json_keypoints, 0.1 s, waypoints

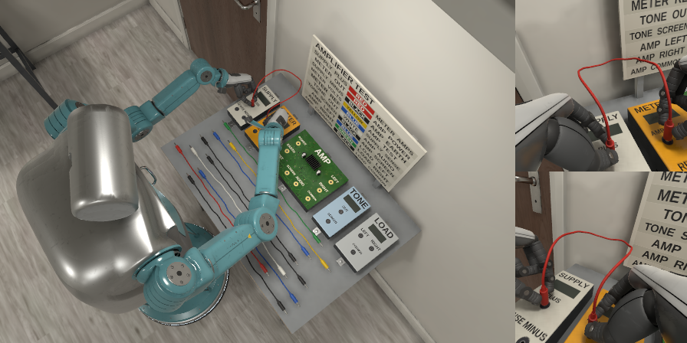R 590 116 75, -5 52 -85, 99 13 1, 2, tips 15 35 124, 16 59 125, 7 45 63. L 586 218 71, 7 -52 -85, -99 -12 -1, 2, tips 17 -36 124, 20 -60 126, 7 -45 63. Base. Camera 156 -425 1348, 21 30 -93, 81 -58 0
{"right": {"points": [596.6, 53.4, 176.8, 579.1, 114.9, 74.6, 600.9, 117.7, 74.9], "thumb": [15.3, 34.8, 124.2], "index": [16.1, 58.9, 125.4], "middle": [6.6, 44.5, 62.9]}, "left": {"points": [577.4, 280.5, 172.8, 575.2, 216.9, 70.5, 597.0, 219.6, 70.7], "thumb": [16.9, -35.6, 124.3], "index": [19.5, -59.9, 125.6], "middle": [6.6, -45.3, 63.1]}, "base": [0.0, 0.0, 0.000]}

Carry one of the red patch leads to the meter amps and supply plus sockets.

{"right": {"points": [598.4, 55.1, 187.8, 579.0, 116.1, 85.7, 602.6, 119.1, 85.8], "thumb": [16.3, 33.3, 124.2], "index": [16.0, 60.7, 125.5], "middle": [6.5, 44.5, 63.4]}, "left": {"points": [579.4, 278.5, 184.2, 576.7, 214.7, 81.9, 600.7, 217.6, 82.2], "thumb": [16.9, -33.6, 124.3], "index": [20.5, -61.3, 125.6], "middle": [6.5, -44.8, 64.4]}, "base": [0.2, -0.2, 0.000]}
